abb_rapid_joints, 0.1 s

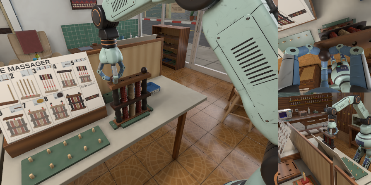R joints -9 27 73 -1 72 145, 551 83 1076, -1 0 -100, -72 -69 0, 26, tips 0 -22 131, 19 9 131, -18 10 131. Torso joints 268. Base. Camera 31 322 1360, 69 -50 -53, -59 -80 -2
MoveAbsJ [-8.6,26.8,73.1,-1.1,72.2,144.9], vmax, fine, tool0;
g_MoveTo 26.0;
Set_thumb [0.0,-21.8,131.1];
Set_index [18.8,9.4,131.2];
Set_middle [-17.7,9.6,130.8];
Set_torso [268.4];
Set_base [0.0,0.0,0.0];

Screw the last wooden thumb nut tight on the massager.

MoveAbsJ [-8.7,26.7,73.4,-1.0,71.9,161.9], vmax, fine, tool0;
g_MoveTo 30.8;
Set_thumb [0.0,-24.8,131.1];
Set_index [21.8,11.4,131.2];
Set_middle [-20.7,11.6,130.8];
Set_base [-0.1,0.0,0.0];
